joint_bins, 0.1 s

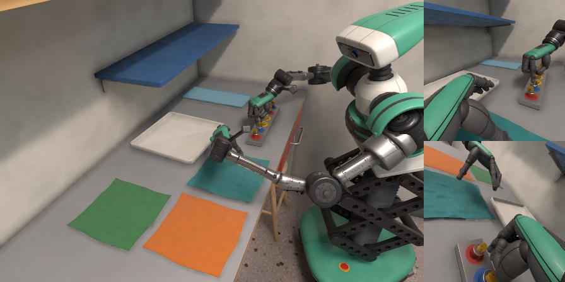R joints 36 65 -23 136 56 -61 30, 480 -150 87, 15 18 -97, 88 44 21, 0, tips 21 44 80, 17 46 124, 6 44 74, -10 40 66, -22 39 59. L joints 65 17 -23 68 96 -88 -27, 581 34 115, -40 -54 -74, -45 82 -35, 96, tips 15 12 123, 21 -106 124, 4 -106 125, -12 -107 122, -28 -104 102. Torso joints 150. Base. Camera 582 979 760, 7 -82 -56, -100 -5 -5

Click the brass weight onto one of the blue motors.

113 144 140 130 136 142 128 0 128 128 128 128 128 128 128 128 128 128 128 128 128 128 128 128 128 128 128 128 128 128 255 128 128 128 128 128 128 128 128 128 128 128 128 128 128 128 128 128 128 128
